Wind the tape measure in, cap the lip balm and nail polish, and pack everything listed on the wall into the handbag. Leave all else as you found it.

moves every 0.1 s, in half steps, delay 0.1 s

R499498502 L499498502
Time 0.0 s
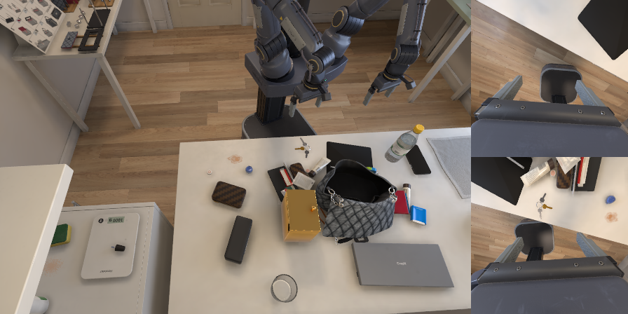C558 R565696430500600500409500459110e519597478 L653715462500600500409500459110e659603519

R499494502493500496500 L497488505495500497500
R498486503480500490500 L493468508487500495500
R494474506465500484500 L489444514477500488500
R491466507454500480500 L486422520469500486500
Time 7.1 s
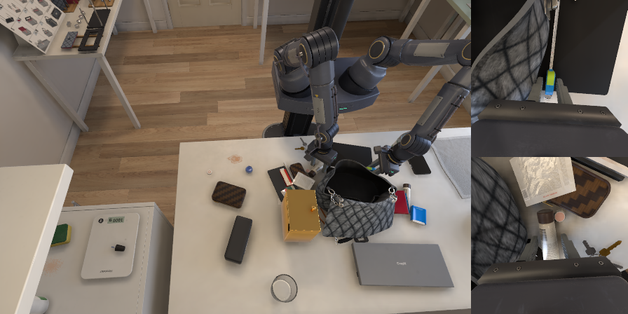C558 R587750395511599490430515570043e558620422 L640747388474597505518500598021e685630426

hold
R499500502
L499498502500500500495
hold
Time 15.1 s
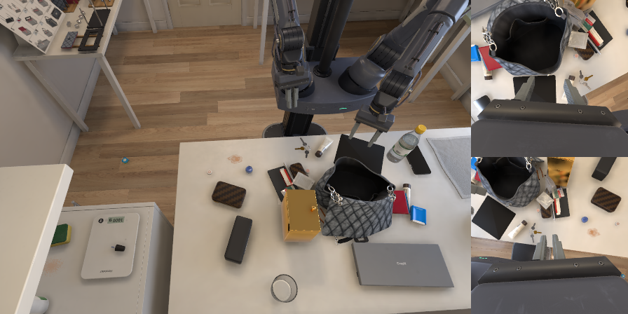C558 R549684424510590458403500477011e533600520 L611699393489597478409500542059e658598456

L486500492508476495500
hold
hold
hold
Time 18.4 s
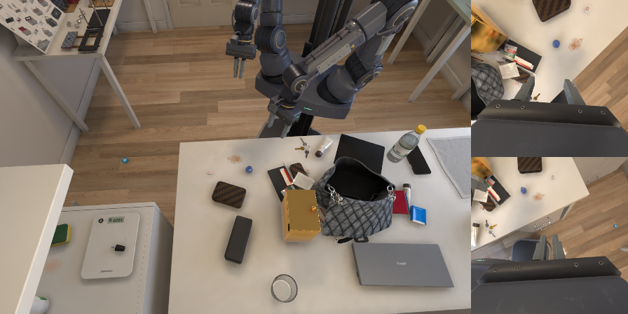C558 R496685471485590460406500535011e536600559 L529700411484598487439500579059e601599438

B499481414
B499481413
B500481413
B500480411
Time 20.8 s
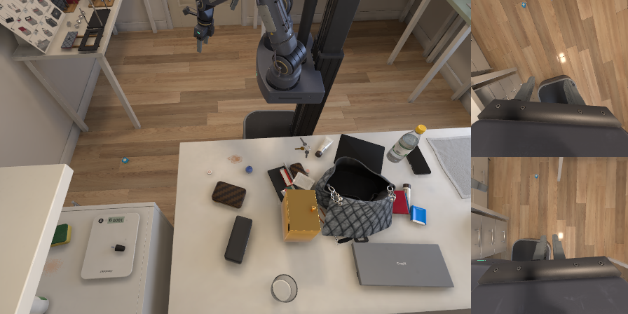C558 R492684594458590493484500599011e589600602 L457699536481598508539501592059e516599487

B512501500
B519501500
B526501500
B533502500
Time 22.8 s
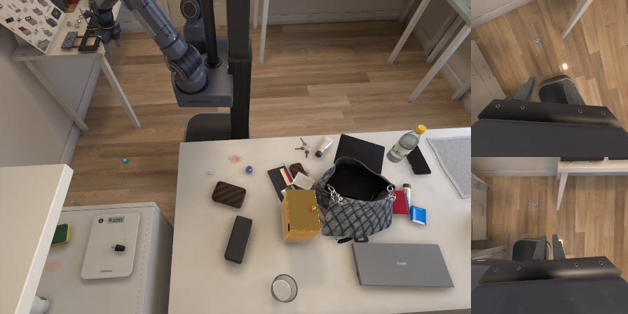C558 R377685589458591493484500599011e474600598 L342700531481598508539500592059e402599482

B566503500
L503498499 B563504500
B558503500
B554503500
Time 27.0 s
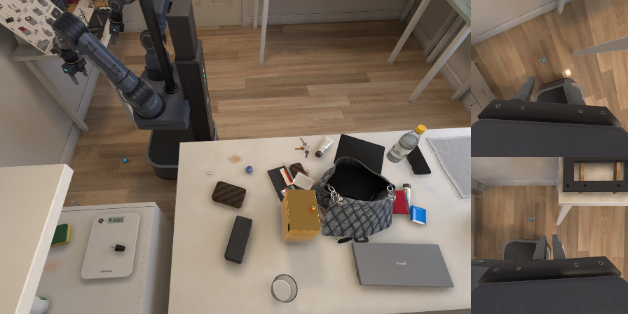C558 R324729587458590493484500599011e419643596 L288744528481598508539500592059e347642480

R503538499e502542501 L501538498e500542500
R501538498e500542500 L503538499e500540500
R501540498e500542500 L503540499e500542500
R502540501e500542500 L502540501e500542500
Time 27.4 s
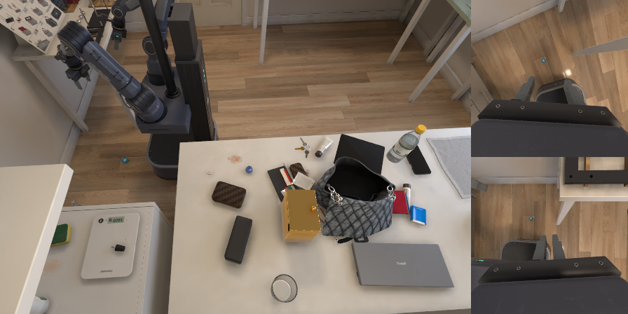C558 R324738586458590493484500599011e419651596 L288753528481598508539500592059e347651480

R502540501e501542498 L501540498e500542500
R501544498e498542499 L501544498e500544500
R501542498e500544500 L501542498e500544500
R503544499e500544500 L500544500e500544500
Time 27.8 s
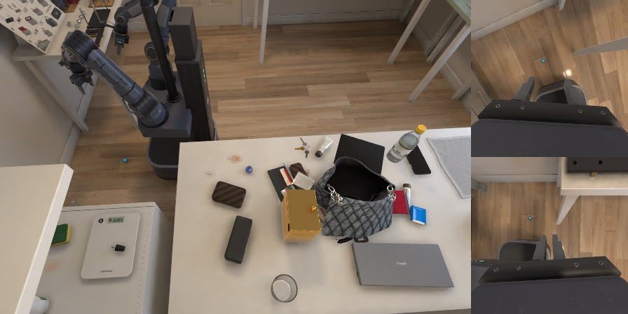C558 R324747587458590493484500599011e419660596 L288762528481598508539500592059e347660480

R503538499e502542501 L500538500e500542500
R501538498e500542500 L503538499e501540498
R501540498e500542500 L503538499e501540498
R501544498e498542499 L503544499e500544500
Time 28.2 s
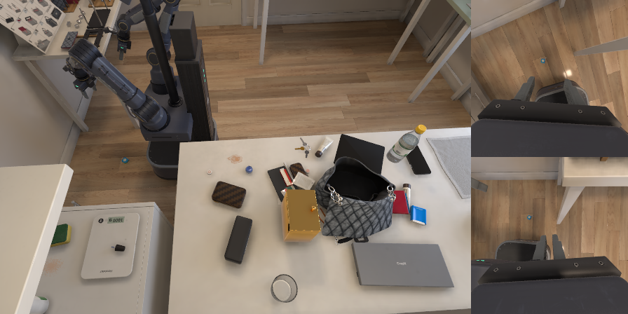C558 R324756587458590493484500599011e419669596 L288771528481598508539500592059e347669480

R502542501e500542500 L500542500e499542502
R502540501e500542500 L501542498e500542500
R501538498e502542501 L501538498e500540500
R501540498e500542500 L501540498e500542500
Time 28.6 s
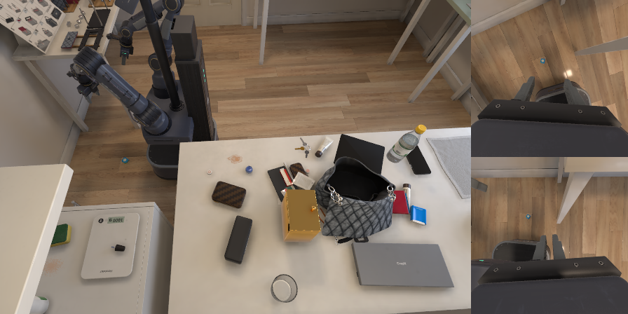C558 R324764587458590493484500599011e419678596 L288780528481598508539500592059e347678480

R501542498e500542500 L500540500e500542500
R502540501e501542498 L502540501e500542500
R503540499e500544500 L503540499e500542500
R501540498e500542500 L501540498e500542500
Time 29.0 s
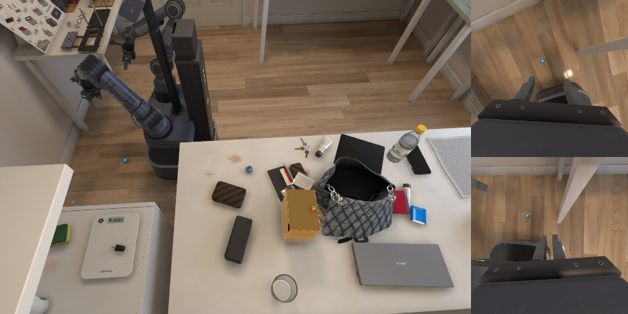C558 R324773587458590493484500599011e419687596 L288788528481598508539500592059e347687480

R501542498e500542500 L501542498e500542500
R500538500e503544499 L500538500e500542500
R502532501e505546499 L502532501e504540498
R501526498e507542500 L502526501e505536496
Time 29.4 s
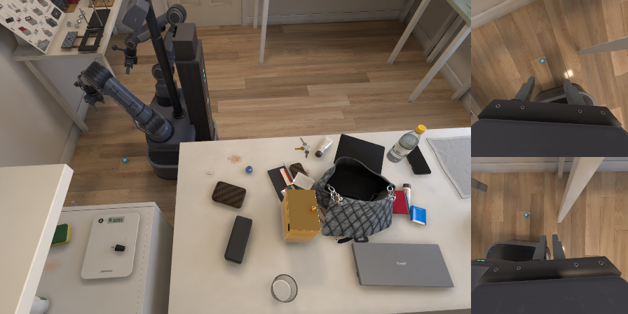C558 R324781587458590493484500599011e420696595 L288797528481598508539500592059e347695480

R501518498e504528500 L501518498e504524498
R500510500e500514500 L501512498e500514500
R500506500
hold
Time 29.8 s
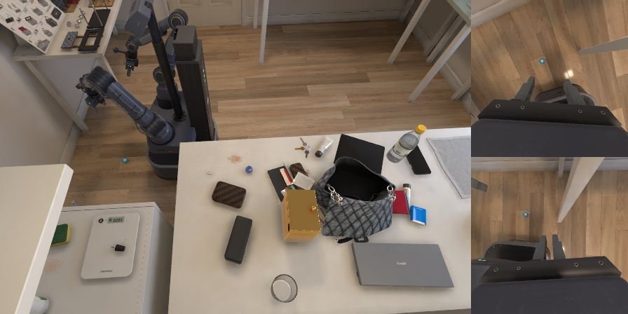C558 R324784587458590493484500599011e420700595 L288799528481598508539500592059e348699480

R503500499
hold
hold
L499528497
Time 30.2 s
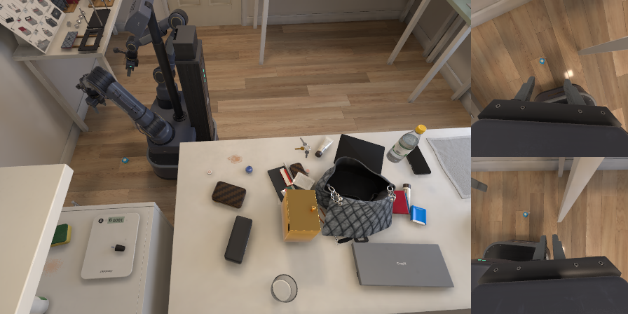C558 R324784587458590493484500599011e420700595 L288799528481598508539500592059e348699480

L494560494500502500500
L492594490500504500500
L491612488500506500500
L489626487500506500500
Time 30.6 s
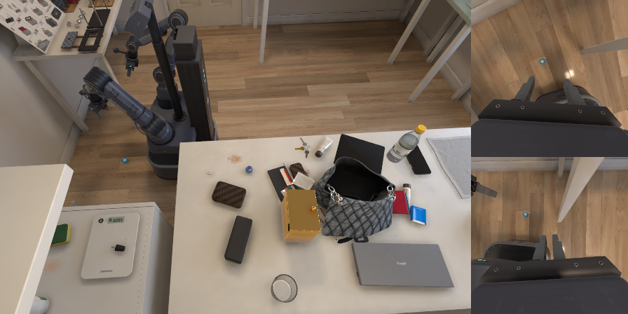C558 R324784587458590493484500599011e420700595 L286817527481598508541500591059e339704485

L489628487
L491626488502504501500
L491624488502506501500
L488628488500506500500
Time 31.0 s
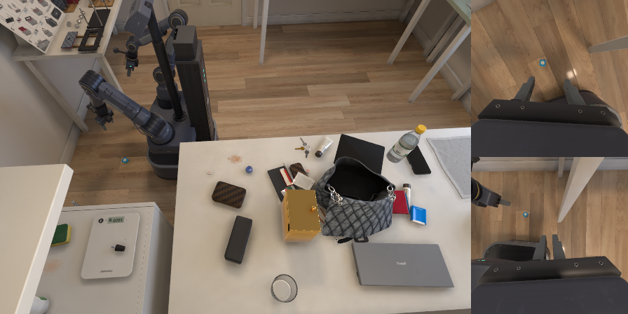C558 R324784587458590493484500599011e420700595 L284844524482598509544500590059e324718494

L488628486500506500500
L489628487501506503500
L488624488501504503500
L488626488500504500500
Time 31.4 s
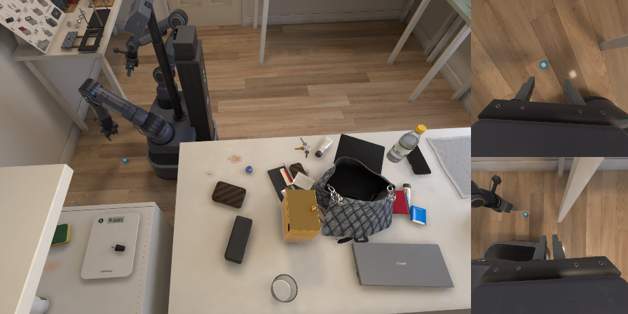C558 R324784587458590493484500599011e420700595 L282871522482598510548500588059e312740502

L488626486500506500500
L489626487
L490626489502506501500
L488622488502506501500
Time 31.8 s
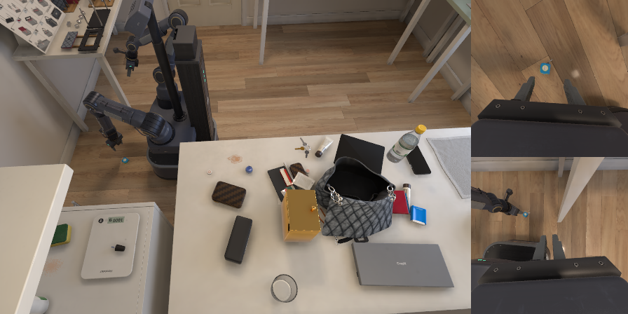C558 R324784587458590493484500599011e420700595 L279898519483598510551500586059e305765503

L488618488
L492592490499504502500
L494562494
L497530498
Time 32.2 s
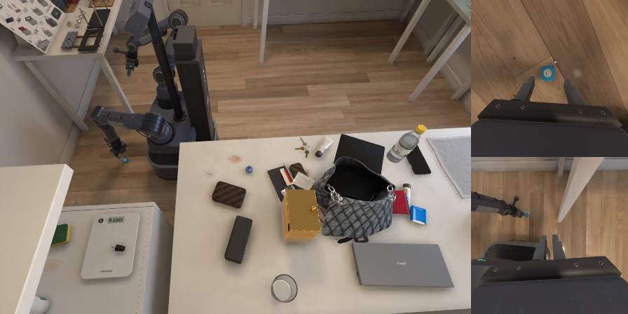C558 R324784587458590493484500599011e420700595 L277918517483598511554500584059e304785499

L498510499
hold
hold
hold
hold
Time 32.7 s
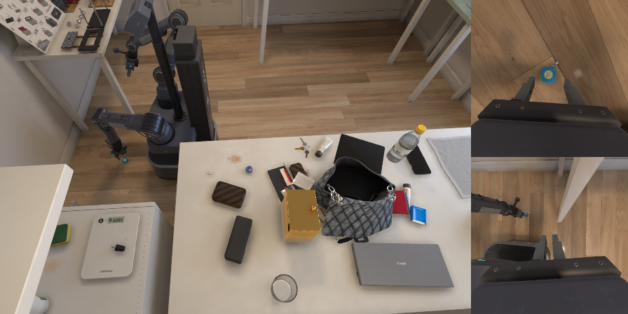C558 R324784587458590493484500599011e420700595 L277920517482598511554500584059e304787499

hold
hold
L498498499
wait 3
L499526502
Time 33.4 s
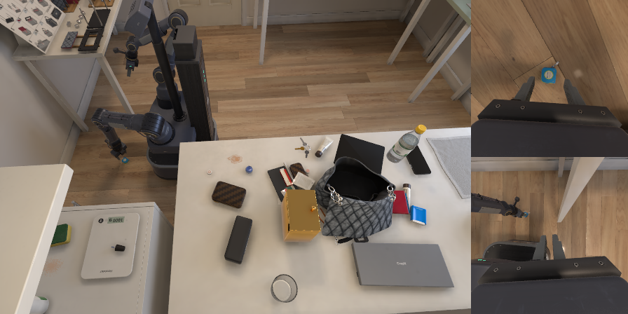C558 R324784587458590493484500599011e420700595 L277920517482598511554500584059e304787499

L497552501
L498570499
L496568502
L499558502
